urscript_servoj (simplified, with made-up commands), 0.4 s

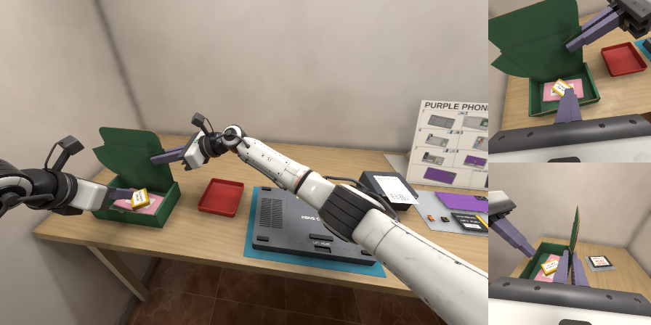R joints 65 0 -56 50 -79 43 -55, 645 184 157, 26 90 -34, 96 -28 0, 8. L joints 32 48 -22 119 -131 83 14, 545 253 119, 62 -19 -76, -39 -92 -8, 0. Torso joints 318. Base. Head -8 38. Camera 155 -12 499, 78 -11 -61, -14 -99 0
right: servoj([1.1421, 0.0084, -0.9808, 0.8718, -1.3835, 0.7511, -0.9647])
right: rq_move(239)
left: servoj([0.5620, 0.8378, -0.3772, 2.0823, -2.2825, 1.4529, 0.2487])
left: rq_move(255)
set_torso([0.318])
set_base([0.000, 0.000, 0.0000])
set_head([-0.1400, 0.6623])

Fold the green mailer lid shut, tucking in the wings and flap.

right: servoj([1.1105, 0.0660, -1.0480, 1.0343, -1.4943, 0.6410, -0.9273])
right: rq_move(243)
left: servoj([0.7274, 0.9368, -0.3341, 1.8106, -2.0555, 1.5251, -0.1467])
set_base([0.000, 0.000, 0.0004])
set_head([-0.1413, 0.6632])
